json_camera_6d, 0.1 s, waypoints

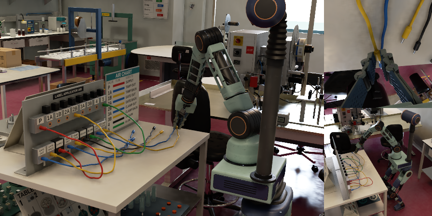R 82 87 2128, -23 71 67, -97 -19 -14, 13. Base. Camera 678, 3 -97 -26
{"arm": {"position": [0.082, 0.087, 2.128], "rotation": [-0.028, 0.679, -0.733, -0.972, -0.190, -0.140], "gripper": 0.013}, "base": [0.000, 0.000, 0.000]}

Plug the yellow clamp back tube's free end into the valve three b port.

{"arm": {"position": [0.083, 0.065, 2.114], "rotation": [-0.057, 0.676, -0.735, -0.973, -0.204, -0.112], "gripper": 0.000}, "base": [0.000, 0.000, 0.000]}
